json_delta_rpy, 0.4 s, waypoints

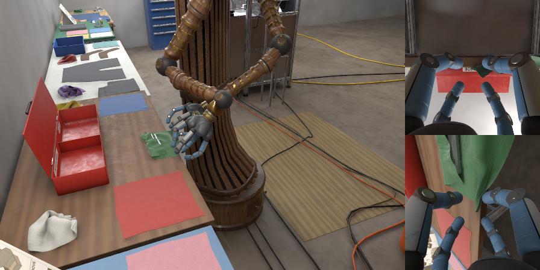R 92 -637 881, -47 -53 -71, 86 -9 -50, 58, tips 0 -38 179, 38 0 179, 0 39 179, -39 0 179. L -66 -457 866, -61 -68 -41, 72 -25 -65, 57, tips 0 39 179, 38 0 179, 0 -38 179, -40 0 179. Base. Camera 715 -1546 1599, -42 75 -51, 88 47 -3

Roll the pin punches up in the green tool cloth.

{"right": {"position": {"x": -2.0, "y": 2.8, "z": -0.8}, "rotation": {"roll": 0.4, "pitch": -0.3, "yaw": 0.0}, "grip": 0.24, "thumb": {"thumb_x": 0.0, "thumb_y": 6.3, "thumb_z": 0.0}, "index": {"index_x": -7.5, "index_y": 0.0, "index_z": -0.4}, "middle": {"middle_x": 0.0, "middle_y": -7.5, "middle_z": -0.5}, "ring": {"ring_x": 6.4, "ring_y": 0.0, "ring_z": -0.5}}, "left": {"position": {"x": 3.9, "y": -3.6, "z": 2.8}, "rotation": {"roll": 1.0, "pitch": -1.4, "yaw": 0.0}, "grip": 0.22, "thumb": {"thumb_x": 0.0, "thumb_y": -8.1, "thumb_z": -0.1}, "index": {"index_x": -6.8, "index_y": 0.0, "index_z": -0.1}, "middle": {"middle_x": 0.0, "middle_y": 6.6, "middle_z": -0.1}, "ring": {"ring_x": 6.8, "ring_y": 0.0, "ring_z": -0.2}}, "base": {"forward": 0.0, "left": 0.1, "turn_left": 0.0}}
